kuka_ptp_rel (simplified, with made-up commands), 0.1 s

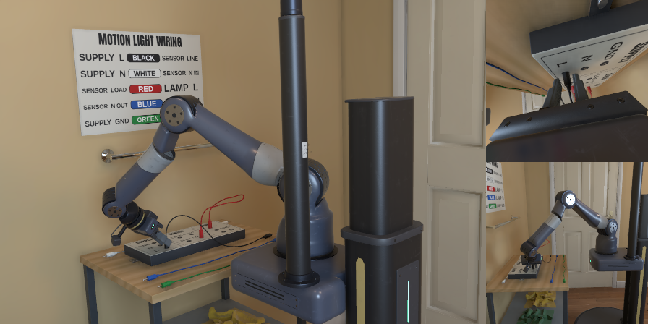R joints -30 65 67 -42 77 136, 546 119 58, 6 -72 -69, 100 9 -1, 25. Torso joints 486. Base. Camera -751 886 516, 75 -64 -15, -65 -76 -4

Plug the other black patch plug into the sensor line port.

PTP_REL {A1 -0.49, A2 -0.64, A3 -0.35, A4 0.53, A5 0.91, A6 -1.16}
